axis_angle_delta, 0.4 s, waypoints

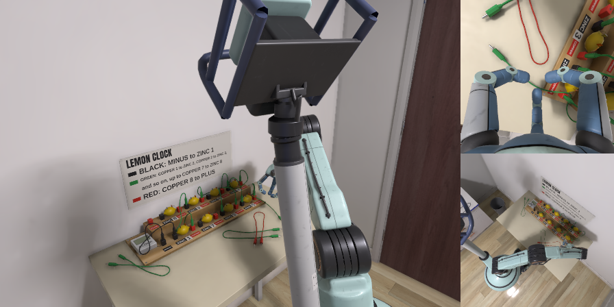R 445 -275 87, 4 42 -90, 100 -4 3, 28, tips 0 -22 133, 19 11 133, -19 11 133. Base. Camera -300 563 697, 72 -60 -34, -65 -76 -4

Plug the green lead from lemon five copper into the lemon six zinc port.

position: -2.2 1.4 -1.6; rotation: -0.41 0.90 -0.14 30.0; gripper: 2.8; thumb: 0.0 -0.1 0.0; index: 0.0 0.0 0.1; middle: 0.0 0.1 0.1
